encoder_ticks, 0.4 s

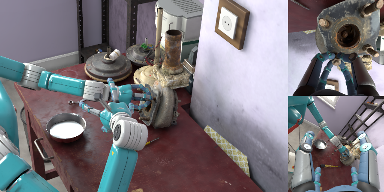R joints 32 55 22 117 -57 85 -102, 372 -269 377, 16 94 -29, 96 -23 -19, 126, tips 0 -73 123, 72 0 123, 0 72 123, -72 0 123. L joints 57 10 -48 79 -10 -58 13, 655 -27 141, 92 -23 -31, -3 76 -65, 17, tips 0 14 123, 12 0 123, 0 -16 124, -16 0 123. Torso joints 370. Camera -99 -1242 1227, 41 68 -60, 87 -49 5
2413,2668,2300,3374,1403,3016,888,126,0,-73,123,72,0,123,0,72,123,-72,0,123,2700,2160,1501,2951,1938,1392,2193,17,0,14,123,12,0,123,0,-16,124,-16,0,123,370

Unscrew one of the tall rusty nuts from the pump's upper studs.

2413,2668,2299,3375,1402,3015,888,126,0,-73,123,72,0,123,0,72,123,-72,0,123,2591,2020,1710,2944,1849,1441,2545,2,0,5,119,2,0,118,-2,-3,117,-3,0,117,370
